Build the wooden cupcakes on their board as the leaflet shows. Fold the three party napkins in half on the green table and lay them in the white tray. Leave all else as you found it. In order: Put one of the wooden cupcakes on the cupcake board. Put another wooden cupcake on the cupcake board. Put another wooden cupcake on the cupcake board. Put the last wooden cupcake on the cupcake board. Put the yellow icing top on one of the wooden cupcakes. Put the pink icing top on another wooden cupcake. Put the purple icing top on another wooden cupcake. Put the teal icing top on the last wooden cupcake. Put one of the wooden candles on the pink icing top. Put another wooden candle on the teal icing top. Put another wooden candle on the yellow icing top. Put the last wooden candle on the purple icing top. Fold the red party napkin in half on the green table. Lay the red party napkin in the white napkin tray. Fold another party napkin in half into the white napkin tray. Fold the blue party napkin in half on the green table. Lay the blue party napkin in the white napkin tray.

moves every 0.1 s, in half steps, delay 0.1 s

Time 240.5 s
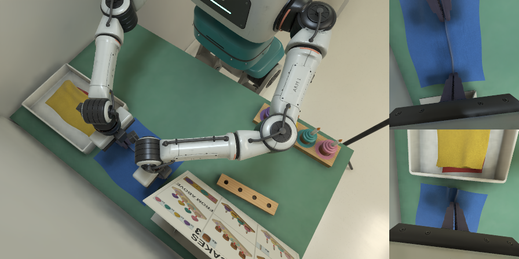C568 R445705316500600500562499578005e451631390 L478705290500600500562500578003e552638300

R496488498497500502495 L499490496497500502500
R500476500495500504500 L500478497495500504500
R501464502494500505500 L501464502494500505500
R498456501492500506500 L501458502492500506500
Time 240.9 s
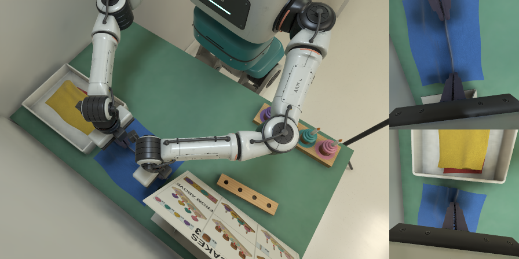C568 R444704316499600499562502578003e448630392 L477704289499600499562502578002e553637299

R500454500492500506500 L500454500492500506500
R501452502491500507500 L500452500491500507500
R500452503489500509500 L500452500489500509500
R496452501486500511500 L498452501486500511500
